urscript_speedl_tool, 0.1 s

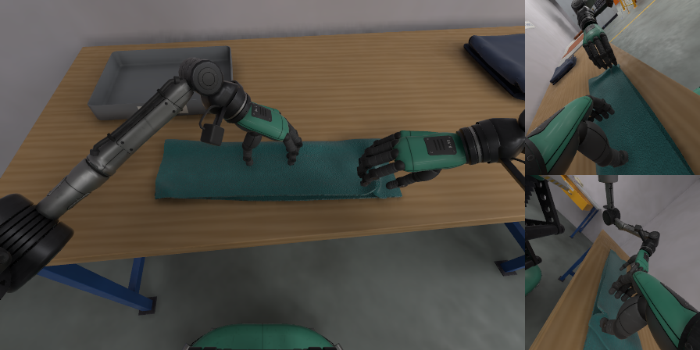R 224 397 267, -32 94 15, -95 -32 0, 45, tips 15 16 124, 21 77 125, 4 77 125, -12 77 121, -27 79 110. L 16 413 335, 3 100 0, -100 3 -6, 72, tips 15 -3 125, 21 -91 126, 4 -90 125, -13 -91 122, -28 -93 108. Base. Head 0 45. Camera 448, 0 81 58, 100 0 0

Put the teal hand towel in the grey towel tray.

speedl(in_tool([0.000, 0.000, 0.000, 0.00, 0.00, 0.00]), a=5) # right
rq_move(134) # right
set_thumb([0.000, 0.000, 0.000]) # right
set_index([0.000, 0.000, 0.000]) # right
set_middle([0.000, 0.000, 0.000]) # right
set_ring([0.000, 0.000, 0.000]) # right
set_little([0.000, 0.000, 0.000]) # right
speedl(in_tool([-0.002, -0.010, -0.001, 0.03, -0.01, 0.09]), a=5) # left
rq_move(56) # left
set_thumb([0.000, 0.000, 0.000]) # left
set_index([0.000, 0.000, 0.000]) # left
set_middle([0.000, 0.000, 0.000]) # left
set_ring([0.000, 0.000, 0.000]) # left
set_little([0.000, 0.000, 0.000]) # left
set_base([0.000, 0.000, 0.00])
set_head([0.00, 0.00])
